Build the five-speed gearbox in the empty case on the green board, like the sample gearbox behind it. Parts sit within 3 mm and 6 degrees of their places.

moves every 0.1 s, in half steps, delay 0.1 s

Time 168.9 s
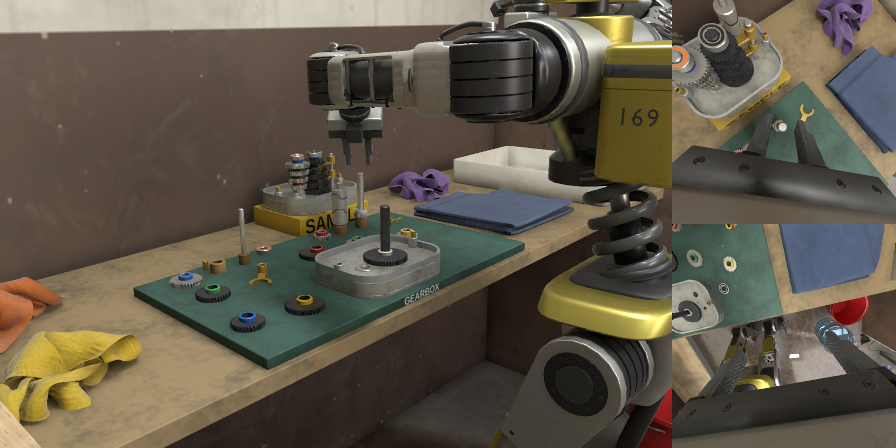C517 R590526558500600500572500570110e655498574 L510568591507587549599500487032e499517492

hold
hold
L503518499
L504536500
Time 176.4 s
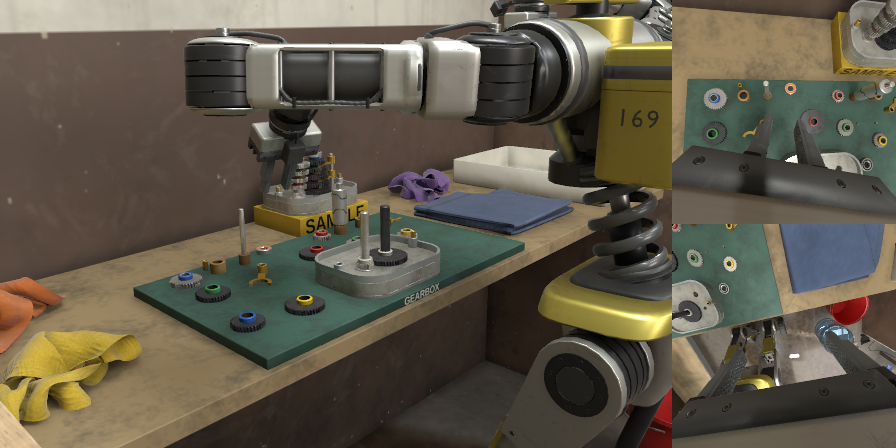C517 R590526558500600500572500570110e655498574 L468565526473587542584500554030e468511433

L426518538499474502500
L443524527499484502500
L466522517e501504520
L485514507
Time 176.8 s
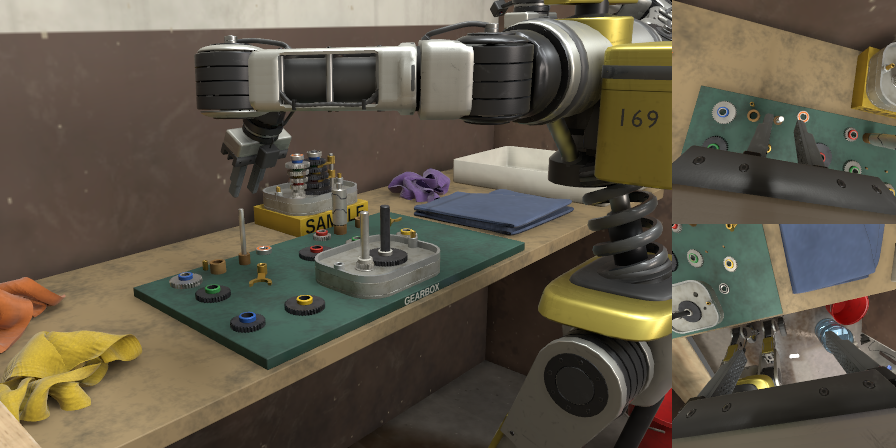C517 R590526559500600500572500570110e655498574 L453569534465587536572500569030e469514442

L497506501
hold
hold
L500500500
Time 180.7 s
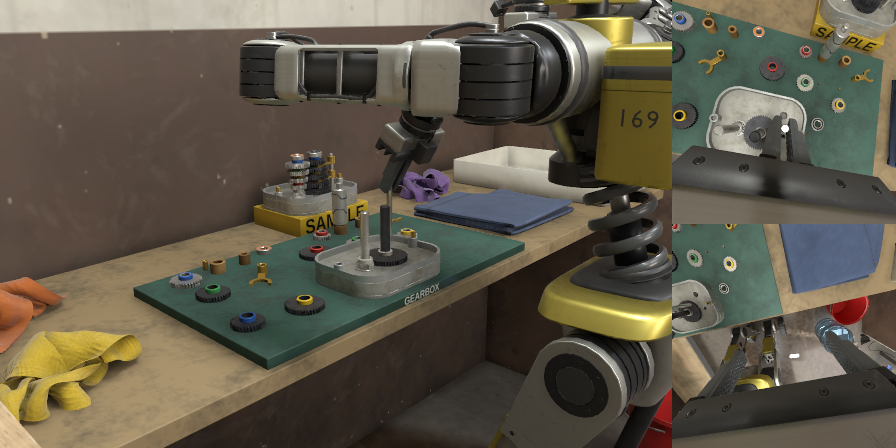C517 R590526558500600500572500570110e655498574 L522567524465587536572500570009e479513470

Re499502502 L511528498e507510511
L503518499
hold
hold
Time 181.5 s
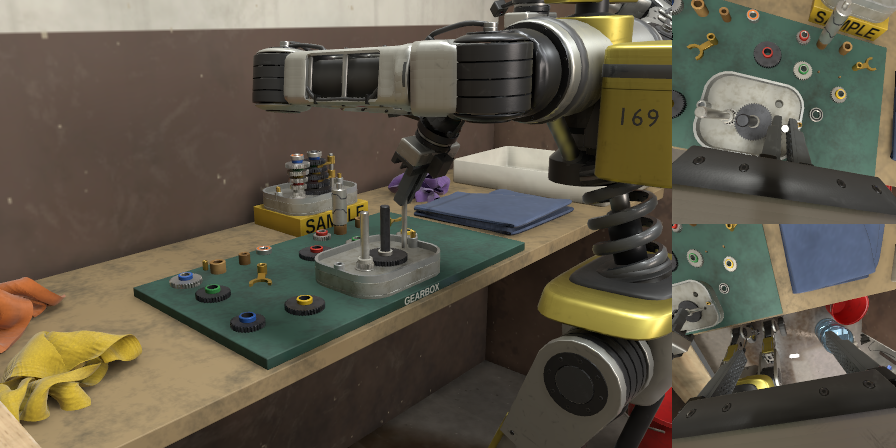C517 R590526558500600500572500570110e655499574 L527573524465587536572500570009e481515474

L501510498
L500518500
L500520500
L500520500
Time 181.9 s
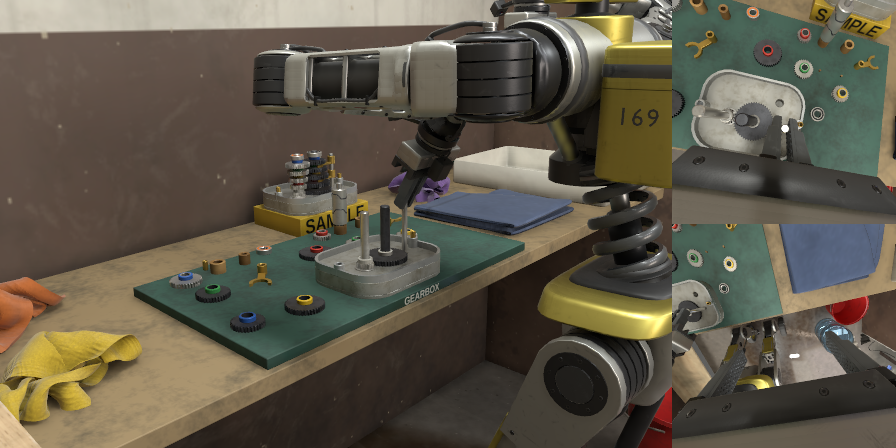C517 R590526558500600500572500570110e655499574 L527575523465587536572500570009e481517474

L498520499
L500520500
L500518500
L500512500
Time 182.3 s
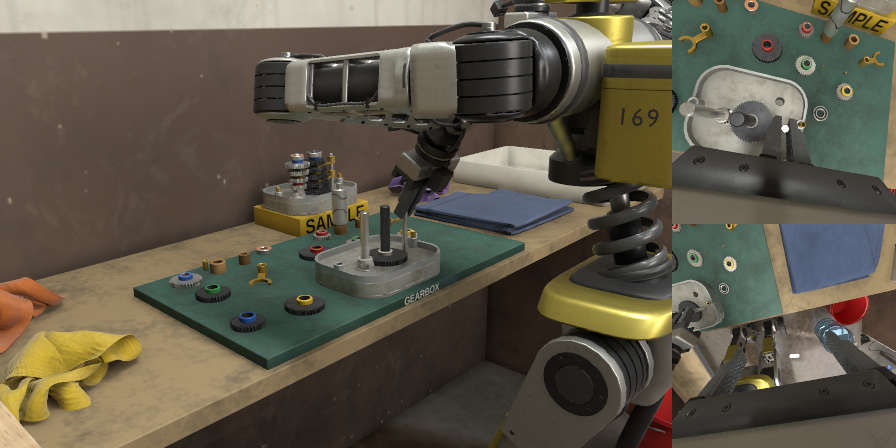C517 R590526558500600500572500570110e655499574 L527579524465587536572500570009e481519474

L500506500
hold
hold
L498502499500500500510
hold
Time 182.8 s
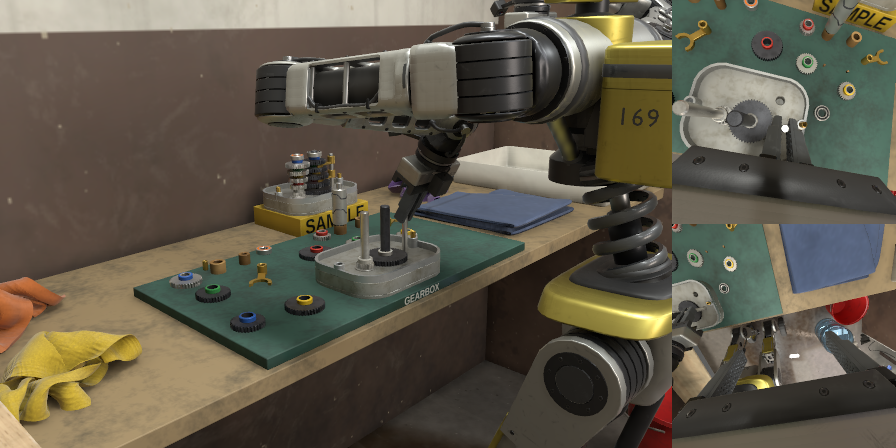C517 R590526558500600500572500570110e655499574 L527581524465587536572500570009e482520474

hold
hold
L502488501
L500470500
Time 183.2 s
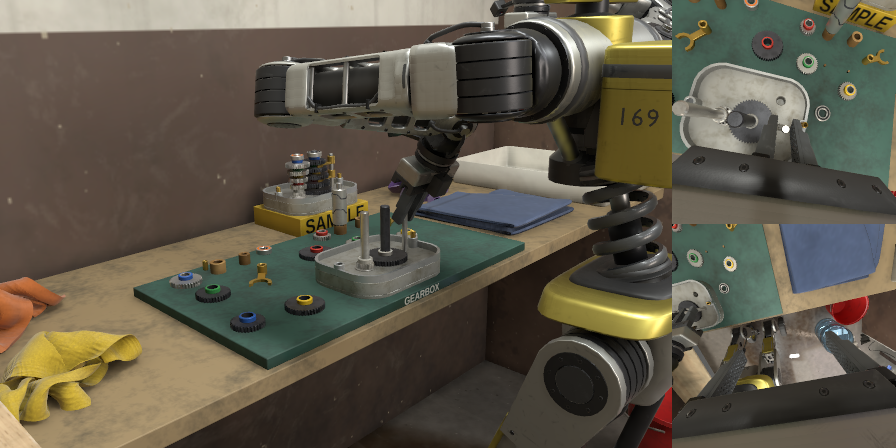C517 R590526558500600500572500570110e655499574 L527581523465587536572500570019e482520474

L498454499
L494450500
L474458505500498500511
L444472513e475472458
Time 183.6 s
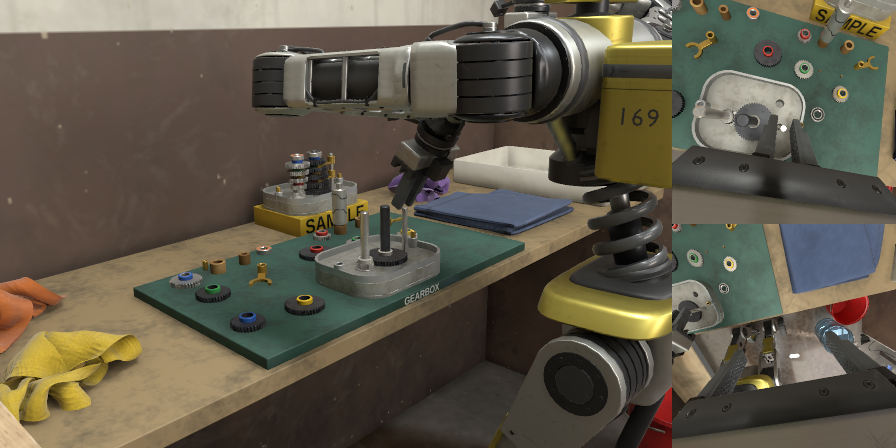C517 R590526558500600500572500570110e655499574 L526573523465587536572500570019e481516473

L416490517500496500500
L402506521500494500500
L396516520500492500500
L397518519502490501500
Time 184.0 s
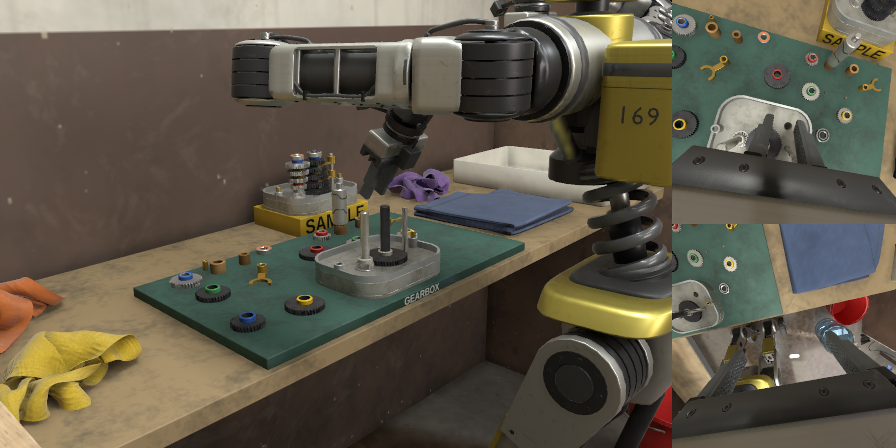C517 R590526558500600500572500570110e655498574 L511570527464587535570500572030e475513463

L396520516502488501500
L395522511500486500500
L394522509500486500500e491504469
L395522505500486500500e493502474
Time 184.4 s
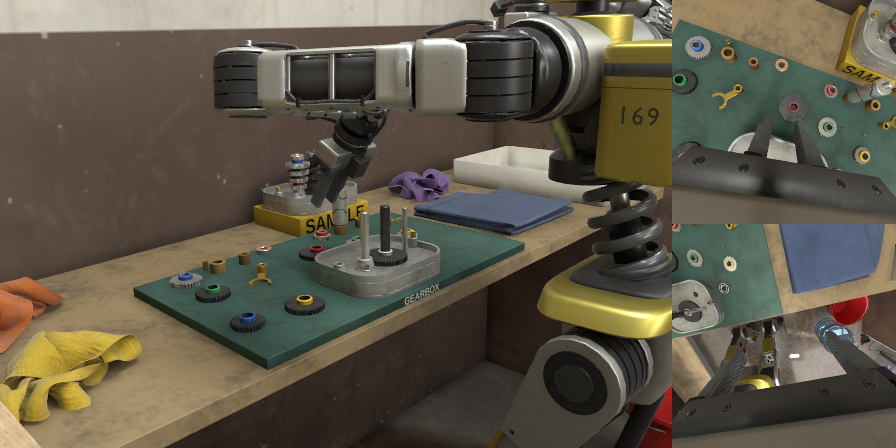C517 R590526558500600500572500570110e655498574 L488574530461587532563500577030e471515453

L395520501502486501500
L397520495502488501500
L396522493500488500500
L397522491500488500500
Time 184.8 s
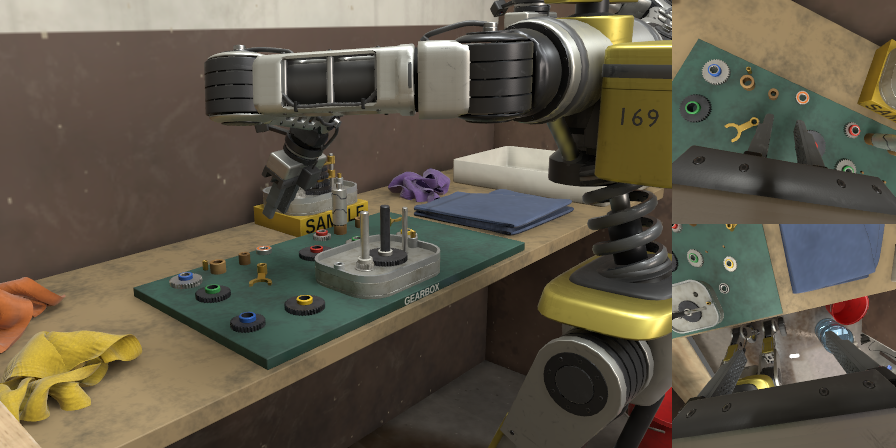C517 R590526558500600500572500570110e655499574 L466579531458587528555500583030e470516447

L397524489500490500500
L400528488500492500500
L413532488
L433534492501498503500
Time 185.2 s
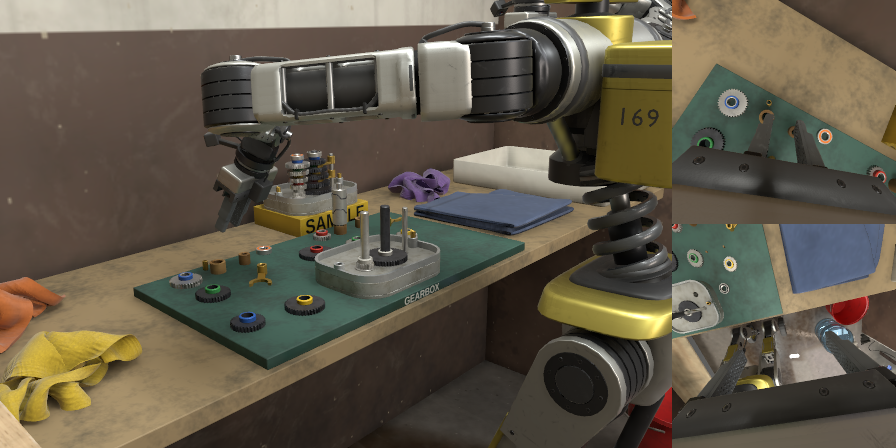C517 R590526558500600500572500570110e655499574 L447583529457587525550500587030e469519445

L457530494501498503500
L481520499
L497510501500500500500
L502504501
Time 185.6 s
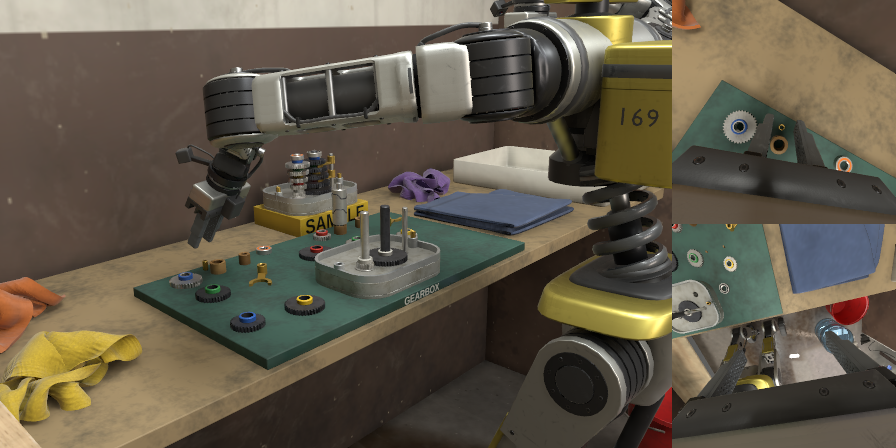C517 R590526558500600500572500570110e655499574 L434590527456587524548500588030e470522446

hold
hold
hold
L502512501e501500503
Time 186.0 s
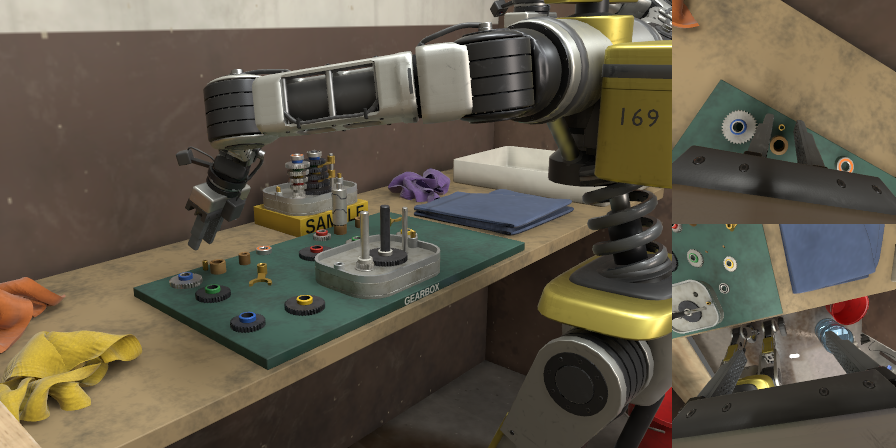C517 R590526558500600500572500570110e655499574 L434591527456587524548500588030e470523446

L502526501e502504505
L502536501
L500538500
L500528500
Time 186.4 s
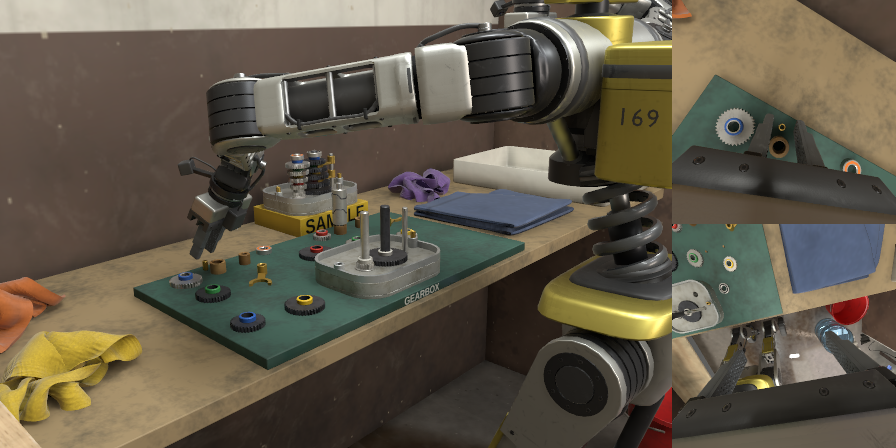C517 R590526558500600500572500570110e655499574 L434597527456587524548500588030e470524447

L500516500
hold
hold
hold
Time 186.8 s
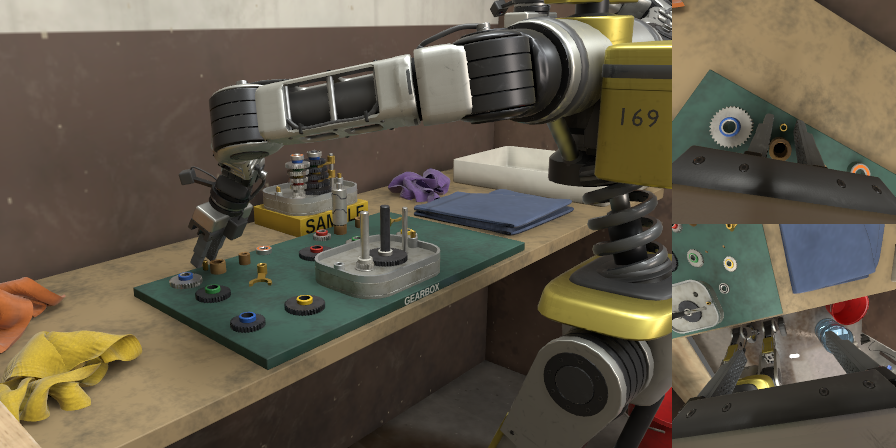C517 R590526558500600500572500570110e655499574 L434600527456587524548500588030e471526448

L500500500500500500470
hold
hold
hold
L500492500
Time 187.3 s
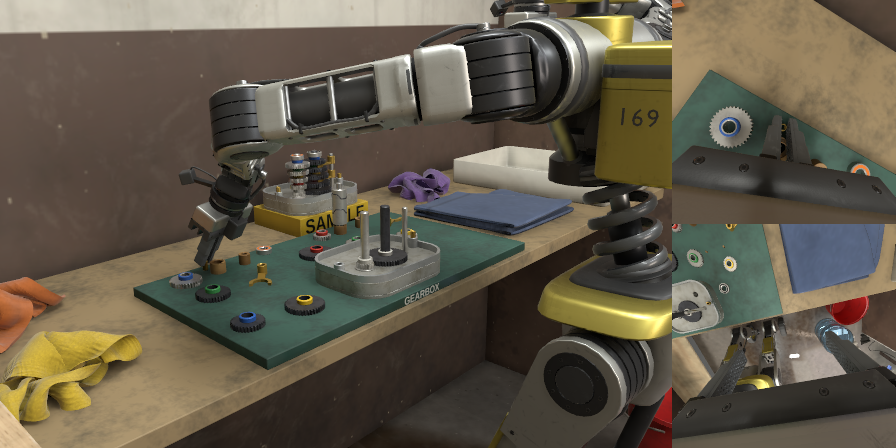C517 R590526558500600500572500570110e655499574 L434600527456587524548500588009e471526448

L500476500
L502452501
L504430500500502500500
L508414501500506500500
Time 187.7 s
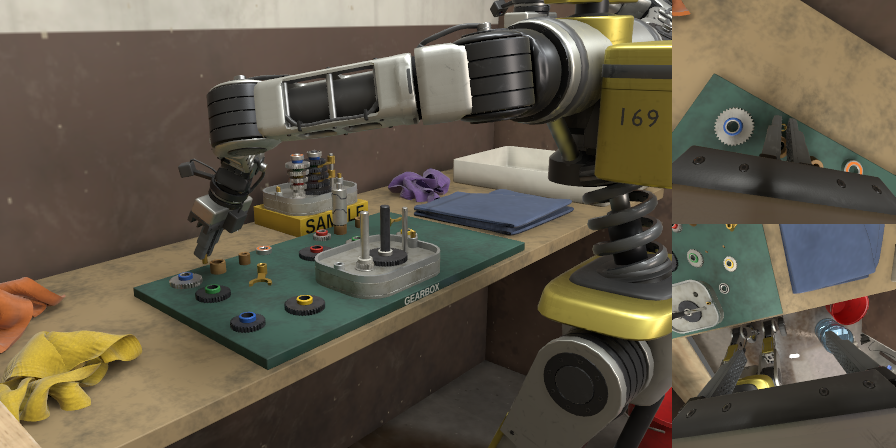C517 R590526558500600500572500570110e655499574 L435595527456586524548500588009e470524447

L515404499500512500500
L528402500500516500500
Re500500500 L542404501500518500500e497452475
L558418500498522499500
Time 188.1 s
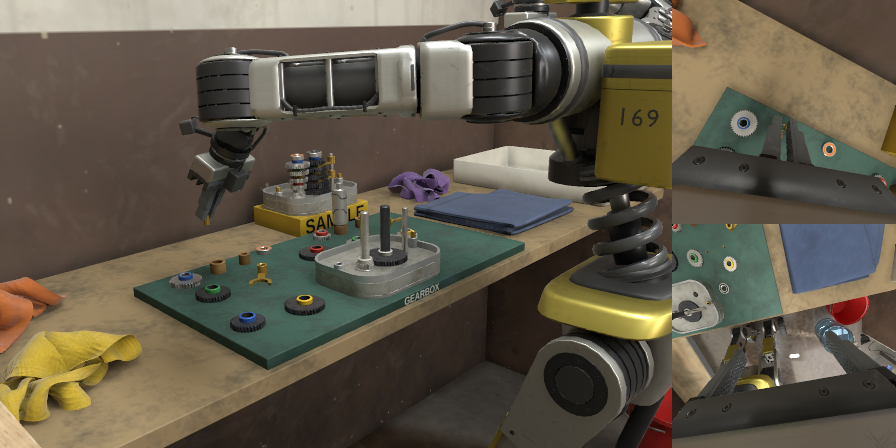C517 R590526558500600500572500570110e655499574 L438575527458586528554500584009e468515441

L574434498498524499500
L589450497500526500500
L596464494500528500500
L597472486501530498500
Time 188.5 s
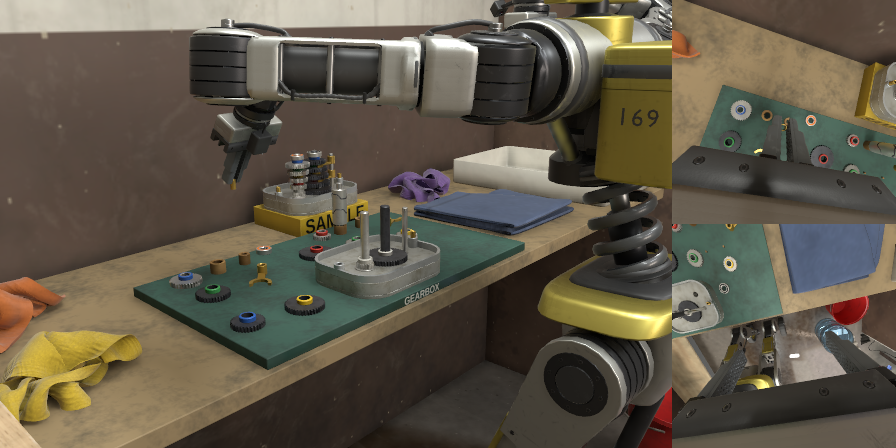C517 R590526558500600500572500570110e655499574 L453560527463586534568500573009e468508436

L595474474501530498500
L591474462500532500500e503484465
L587474452498532499500
L580478441498530499500
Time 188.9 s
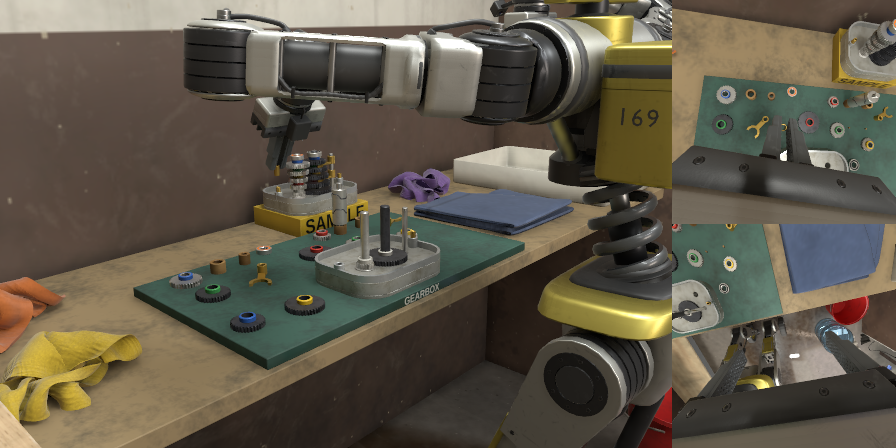C517 R590526558500600500572500570110e655499574 L473554522471586542583500556009e468506430

L575484432499530497500
L567504431501528498500
L558536438500526500500
L544568451498524499500
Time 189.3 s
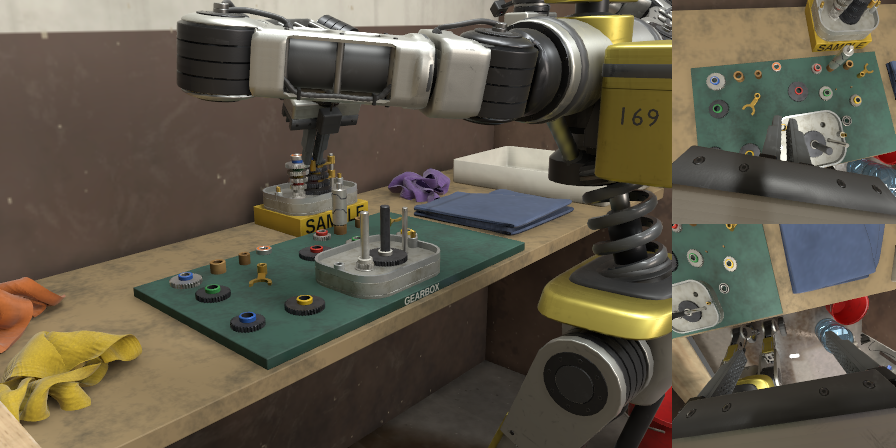C517 R590526558500600500572500570110e655499574 L488551510480586546592500539009e470506417

L532588467498522499500e506534466
L521598478501518498500e506534479
L514602486500514500500e504534491
L507592492500510500500
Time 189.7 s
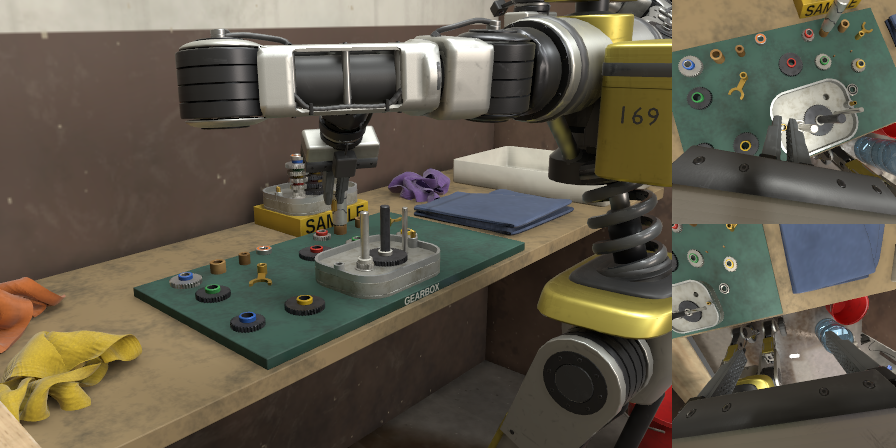C517 R590526558500600500572500570110e655499574 L497568500489587549598500522009e471513409

L503576497
L501552498
L500528500
L499510502500500500500
